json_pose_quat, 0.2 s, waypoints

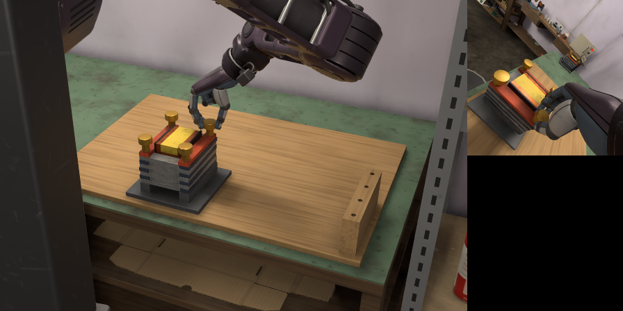R 432 -126 131, 0 -1 -100, 9 100 -1, 16, tips 12 23 104, 21 52 105, 4 52 105, -8 35 47, -18 35 43. Base. Camera -607 -414 700, 84 19 -51, 23 -97 1
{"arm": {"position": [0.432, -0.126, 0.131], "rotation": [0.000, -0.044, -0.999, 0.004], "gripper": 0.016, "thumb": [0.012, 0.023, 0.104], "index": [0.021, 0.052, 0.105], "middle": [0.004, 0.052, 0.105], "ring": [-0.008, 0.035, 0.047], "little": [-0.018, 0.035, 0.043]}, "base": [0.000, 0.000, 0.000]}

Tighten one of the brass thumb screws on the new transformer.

{"arm": {"position": [0.432, -0.125, 0.132], "rotation": [0.001, -0.213, -0.977, 0.003], "gripper": 0.001, "thumb": [0.017, 0.057, 0.088], "index": [0.018, 0.036, 0.099], "middle": [0.004, 0.034, 0.096], "ring": [-0.009, 0.036, 0.046]}}
